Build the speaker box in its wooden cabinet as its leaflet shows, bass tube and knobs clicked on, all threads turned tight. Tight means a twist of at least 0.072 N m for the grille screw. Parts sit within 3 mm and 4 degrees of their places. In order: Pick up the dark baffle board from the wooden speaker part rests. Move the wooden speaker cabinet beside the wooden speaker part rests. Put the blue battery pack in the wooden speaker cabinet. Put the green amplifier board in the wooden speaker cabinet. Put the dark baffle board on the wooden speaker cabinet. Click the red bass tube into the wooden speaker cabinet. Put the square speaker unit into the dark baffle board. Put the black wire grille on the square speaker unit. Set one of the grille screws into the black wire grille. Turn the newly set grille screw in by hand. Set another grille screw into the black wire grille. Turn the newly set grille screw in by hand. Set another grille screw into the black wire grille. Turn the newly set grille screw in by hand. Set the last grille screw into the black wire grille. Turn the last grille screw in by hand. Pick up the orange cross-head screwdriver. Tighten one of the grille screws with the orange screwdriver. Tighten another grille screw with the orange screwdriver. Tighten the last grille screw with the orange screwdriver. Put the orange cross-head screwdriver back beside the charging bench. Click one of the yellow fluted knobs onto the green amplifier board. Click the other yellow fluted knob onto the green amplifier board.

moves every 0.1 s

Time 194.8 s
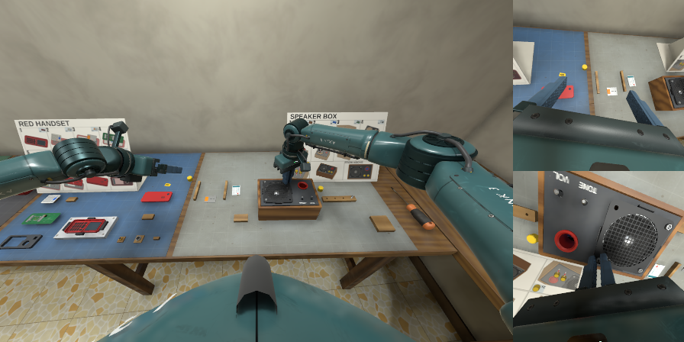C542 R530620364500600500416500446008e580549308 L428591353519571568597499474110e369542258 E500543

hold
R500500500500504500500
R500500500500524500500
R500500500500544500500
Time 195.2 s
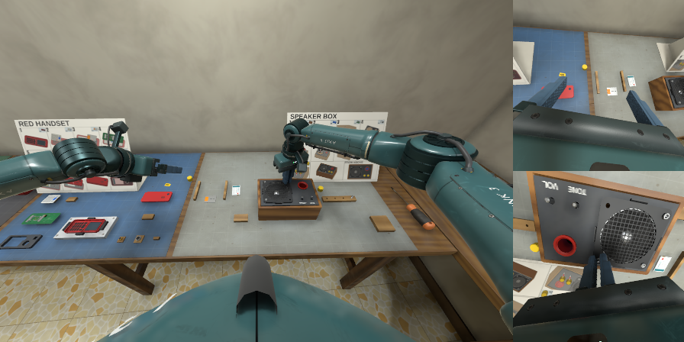C542 R530620364500600500405500468008e580549308 L428591353519571568597499474110e369542258 E500543

R500500500499554500500
R500500500499556499500e498498501
R500500500499557499500
R500500500499556499500
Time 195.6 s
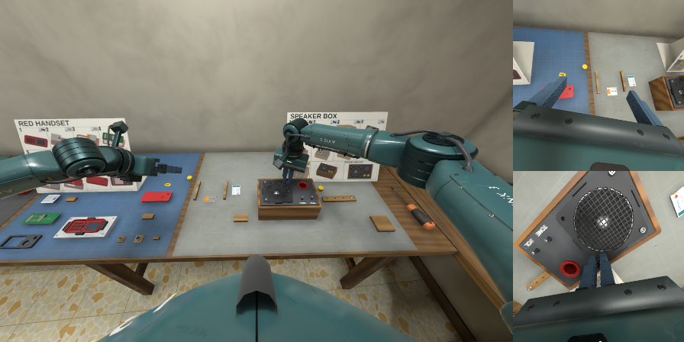C542 R530619364500600500412500547008e579549308 L428590353519571568597499474110e369542258 E500543

R500500500499556500500
R500500500500557500500
R500500500500557499500
R500500500499556499500
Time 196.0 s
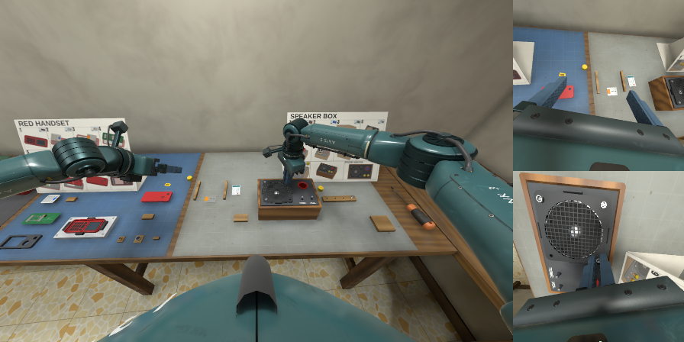C542 R530619364500600500476500597008e579549308 L428590353519571568597499474110e369542258 E500543

R500500500499556500500
R500499500499557500500
R500499500499557500500
R500499500499557499500e500496500
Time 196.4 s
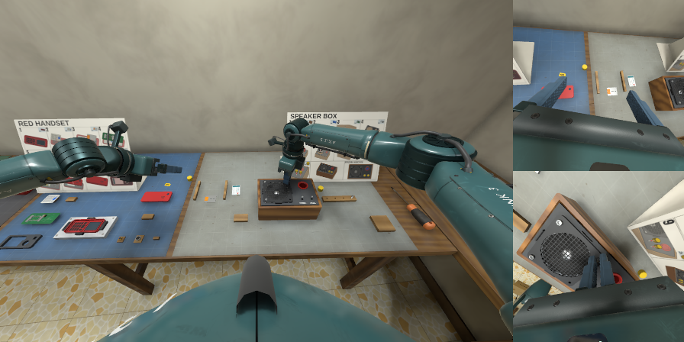C542 R530619364500600500556501583008e579549308 L428590353519571568597499474110e369542258 E500543

R500499500499556499500
R500499500499556499500
R500499500500556499500
R500499499500557499500
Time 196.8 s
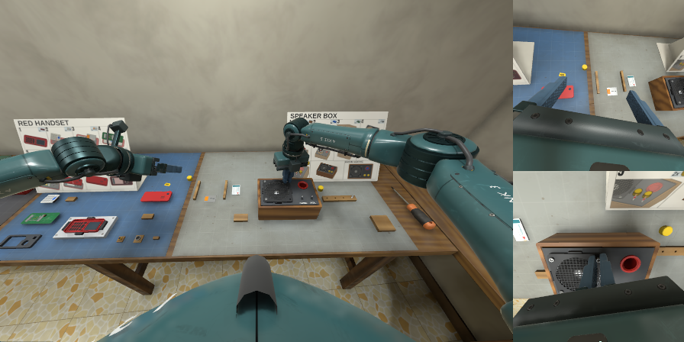C542 R530619364500600500599500515008e579548308 L428590353519571568597499474110e369542258 E500543

R500499499499557500500
R500499499499557500500
R500499500499557500500
R500499500499556499500
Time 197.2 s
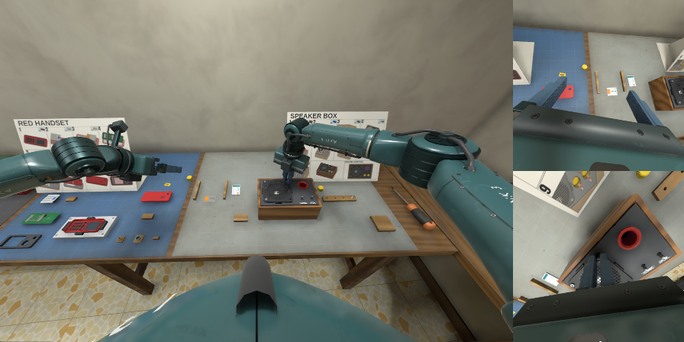C542 R530619364499600500577501437008e580549308 L428590353519571568597499474110e369542258 E500543

R500499500499556499500
R500499500499557500500
R500499500499557500500
R500499500499556500500
